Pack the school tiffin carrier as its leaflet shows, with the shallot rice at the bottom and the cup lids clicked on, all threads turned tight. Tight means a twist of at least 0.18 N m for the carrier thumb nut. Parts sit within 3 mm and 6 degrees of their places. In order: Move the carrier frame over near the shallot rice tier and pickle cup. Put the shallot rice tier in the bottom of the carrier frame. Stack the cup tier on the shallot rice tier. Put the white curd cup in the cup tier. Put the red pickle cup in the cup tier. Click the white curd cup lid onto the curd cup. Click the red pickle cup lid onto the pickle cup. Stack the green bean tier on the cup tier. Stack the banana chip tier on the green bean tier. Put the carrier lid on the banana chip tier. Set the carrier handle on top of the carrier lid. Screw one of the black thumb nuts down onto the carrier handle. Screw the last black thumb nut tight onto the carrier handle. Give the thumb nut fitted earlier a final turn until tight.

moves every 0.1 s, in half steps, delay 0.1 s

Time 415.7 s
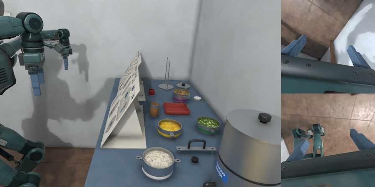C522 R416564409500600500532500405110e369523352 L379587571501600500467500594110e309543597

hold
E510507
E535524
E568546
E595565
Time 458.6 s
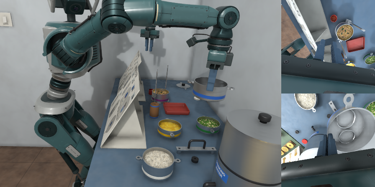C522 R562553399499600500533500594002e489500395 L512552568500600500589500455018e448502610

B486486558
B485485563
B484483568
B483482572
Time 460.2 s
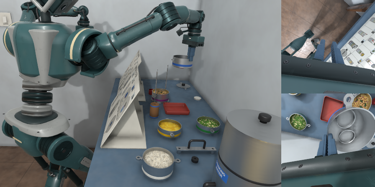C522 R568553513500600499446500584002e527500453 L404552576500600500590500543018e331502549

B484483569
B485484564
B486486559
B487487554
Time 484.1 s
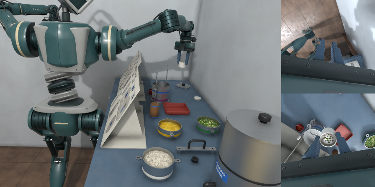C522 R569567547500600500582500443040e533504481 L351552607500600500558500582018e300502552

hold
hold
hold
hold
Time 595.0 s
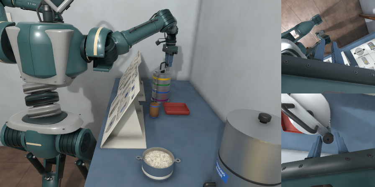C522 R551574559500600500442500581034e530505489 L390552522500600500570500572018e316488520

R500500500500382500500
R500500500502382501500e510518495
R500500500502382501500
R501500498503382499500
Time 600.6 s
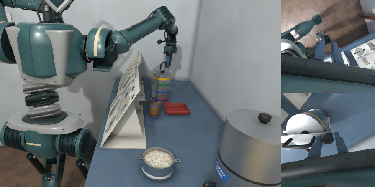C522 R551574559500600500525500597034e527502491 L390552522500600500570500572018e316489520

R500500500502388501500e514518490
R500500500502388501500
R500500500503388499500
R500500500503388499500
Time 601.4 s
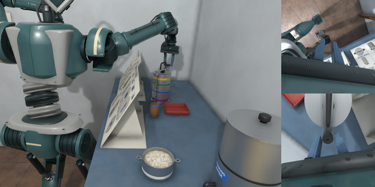C522 R551574559500600500403500525034e531507488 L390552522500600500570500572018e316489519

R500500500500390500500
R500500500500388500500
R500500500502388501500
R500500500502388501500
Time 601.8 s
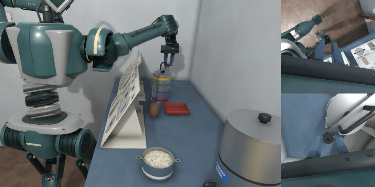C522 R551574559500600499423499436034e532510488 L390552522500600500570500572018e316489519

R500500500503388499500
R500500500503390499500
R500500500500388500500
R500502500500390500500
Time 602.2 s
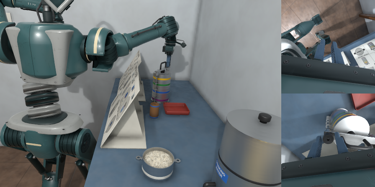C522 R551574559500600500485500401034e533511487 L390552522500600500570500572018e316489519

R500502500502388501500
R500500500502388501500
R500498500501404498486
R500500500501482498500
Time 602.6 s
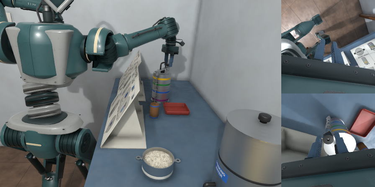C522 R551574559499600500563500422034e533512487 L390552522500600500570500572018e316489519

R500500500500566500500e493484502
R500500500499604502500
R500500500497610501500
R500500500497614501493
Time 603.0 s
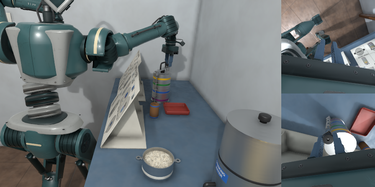C522 R551574559500600500532500405025e532509488 L390552522500600500570500572018e316489519

R500500500498614499504
R499500502498612499500
R499500502497612501500
R500500500497612501500
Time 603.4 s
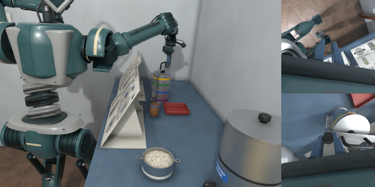C522 R551574559500600500460500408025e531507488 L390552522500600500570500572018e316489519

R500500500498612499500e495492502
R499502502498612499500
R499502502500612500500
R499502502500612500500e495492502
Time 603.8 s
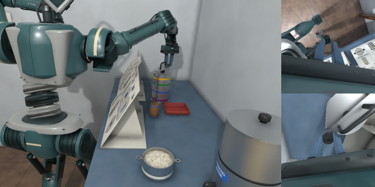C522 R551574559500600500405500468025e529505489 L390552522500600500570500572018e316489519

R499502502497610501500
R500502500497612501500
R500502500498612499500
R500502500498612499500
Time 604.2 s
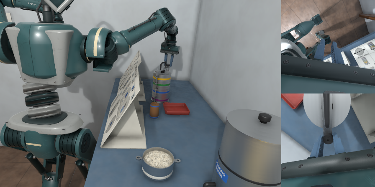C522 R551574559500600500418500558025e527502491 L390552522500600500570500572018e316489519

R500502500498612499500e491490507
R500502500497612501500
R502502501497612501500
R500502500497612501500e491494507
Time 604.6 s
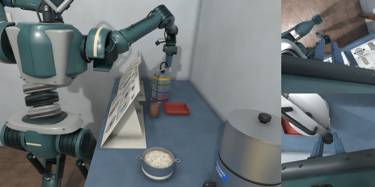C522 R551574559500600500478500598025e525500492 L390552522500600500570500572018e316488520

R500502500498612499500e499500502
R500502500498612499500e503502499
R500502500497612501500e501504503
R500502500497610501500e503506503
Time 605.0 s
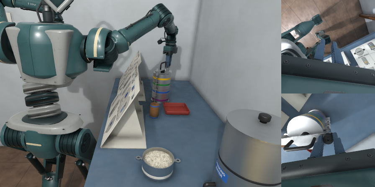C522 R551574559500600500566500575025e524499492 L390552522500600500570500572018e316489520

R500502500497612501500
R500502500497614501500
R500502500497606501500e488492511
R500502500499566502500
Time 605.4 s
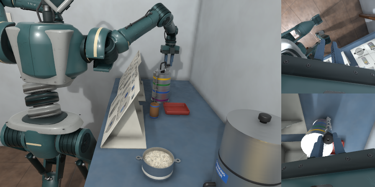C522 R551574559500600500599500512025e523498493 L390552522500600500570500572018e316489520

hold
hold
hold
R500502500500454500510
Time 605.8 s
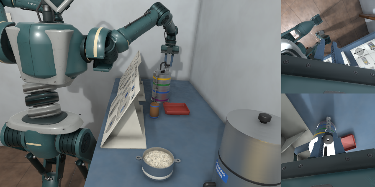C522 R551574559500600500598500483025e522497494 L390552522500600500570500572018e316488520

R500502500500408500509
R500502500502388501500
R502500501502388501500
R500498500502388501500
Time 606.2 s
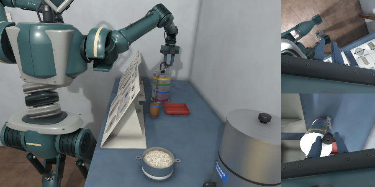C522 R551575559500600500593500536034e524499492 L390552522500600500570500572018e316488520

R500498500502388501500
R499500502503388499500
R500500500501390498500
R500500500500388500500e513520492
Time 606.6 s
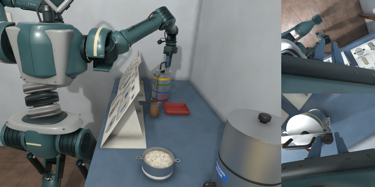C522 R551575559500600500536500593034e527502491 L390552522500600500570500572018e316488520

R500500500502386501500
R502500501502388501500
R500500500503388499500
R500500500503388499500
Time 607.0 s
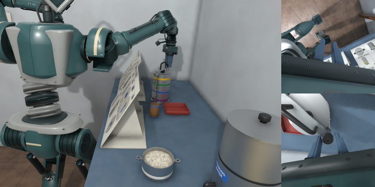C522 R551575559500600499454500589034e529506489 L391552522500600500570500572018e316489520

R500500500502388501500
R500500500502388501500
R500500500502390501500
R500500500501388498500e508514496
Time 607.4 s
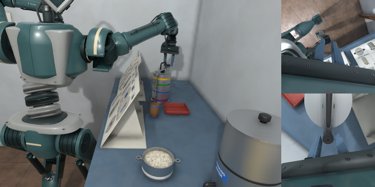C522 R551575559500600500403500526034e531508488 L390552522500600500570500572018e316489520

R499500502501388498500
R500500500502388501500
R500500500502388501500
R500500500502388501500
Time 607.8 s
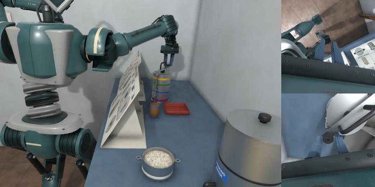C522 R551575559500600500422500437034e532510488 L390552522500600500570500572018e316489520

R500500500502388501500
R500500500503390499500
R500500500501388498500
R500500500500388500500
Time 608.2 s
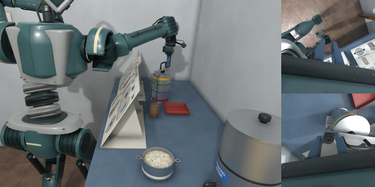C522 R551575559500600500495500400034e533512487 L390552522500600500570500572018e316489520

R500500500502390501500e497494503
R500500500502388501500
R500498500503402499486
R500500500500482500500
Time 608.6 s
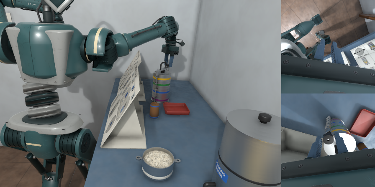C522 R551574559500600500570500429034e533511487 L390552522500600500570500572018e316489519

R500502500498566499500
R499502502498604499500
R499502502498612499500
R499502502497612501493
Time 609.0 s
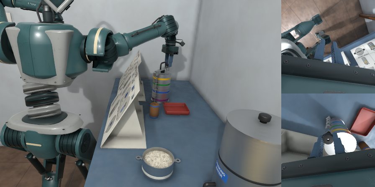C522 R551575559500600500542500409025e532510488 L390552522500600500570500572018e316489519

R499502502499612502504e497494501
R499502502500612500500
R499502502498612499500
R499502502497612501500
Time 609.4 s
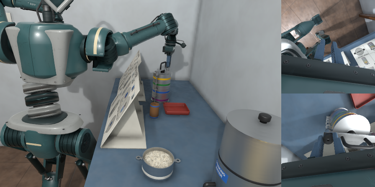C522 R551575559500600500460500408025e531508488 L390552522500600500570500572018e316488520

R499502502499612502500
R499502502499612502500e495492502
R499502502497612501500
R499502502497612501500
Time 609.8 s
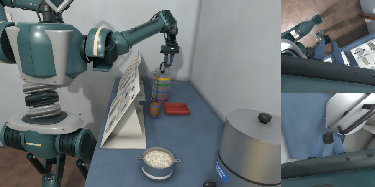C522 R551575559500600500402500478025e529504490 L390552522500600500570500572018e316488520

R499502502498612499500
R499502502498614499500
R501502503498612499500
R501502503498612499500e491494507
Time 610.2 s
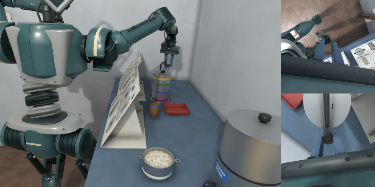C522 R551575559500600499418500558025e526501491 L390552522500600500570500572018e316488520

R501502503498612499500
R502502501500612500500
R502502501498612499500e492492506
R502502501498612499500
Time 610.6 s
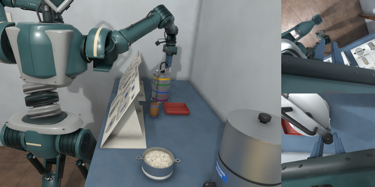C522 R551575559500600500488500599025e524499492 L390552522500600500570500572018e316489520

R502502501498612499500e499500502
R502502501497612501500
R502502501497612501500e500504500
R500502500497612501500
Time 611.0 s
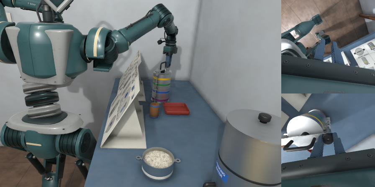C522 R551575559500600500557500582025e524499493 L390552522500600500570500572018e316488520

R500504500497612501500
R500504500497612501500
R500504500497604501500e488492511
R500504500497564501500
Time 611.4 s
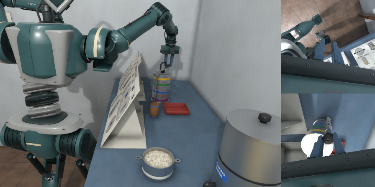C522 R551575559500600500599500511025e521497494 L390552522500600500570500572018e316489520

R500504500500524500500
hold
hold
R500504500500498500510
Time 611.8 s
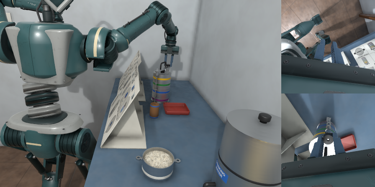C522 R551575559500600500598500482025e520496495 L390552522500600500570500572018e316488520

hold
hold
hold
R500496500
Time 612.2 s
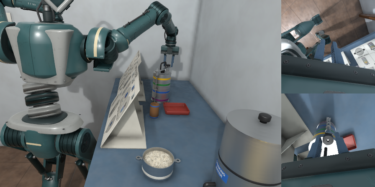C522 R551575559500600500598500482035e521496495 L390552522500600500570500572018e316488520

R500476500
R500454500
R500436500
R500430500
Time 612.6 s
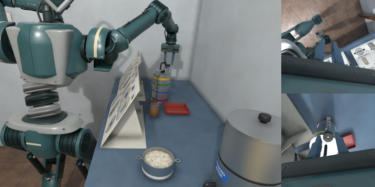C522 R551570559500600500598500483035e520495494 L391552522500600500570500572018e316488520

R500438500
R500456500
R501478503
hold
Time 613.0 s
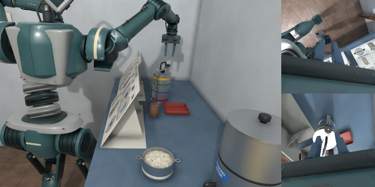C522 R551557559500600500598500483035e518491493 L390552522500600500570500572018e316488520

R500502500
hold
hold
R500500500 B493499497
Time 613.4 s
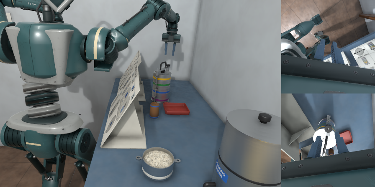C522 R551557559500600500598500483035e518491493 L390552522500600500570500572018e316488520

B482497492
B469496487
R502496494500500500500 B458494483
B449493479
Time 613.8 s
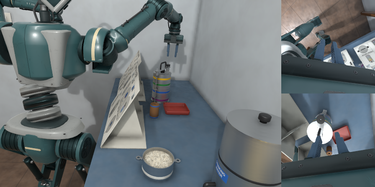C522 R555557542500600500598500479035e519491477 L393552511500600500572500569018e319488511

B443493475
B438493473
B436492473
B439492474
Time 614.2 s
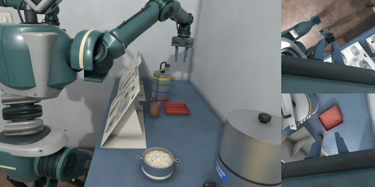C522 R560556509500600500596500473035e520491451 L397552489500600500577500564018e322488496

R500502502 B442492475
B449493478
B458495482
B470496487
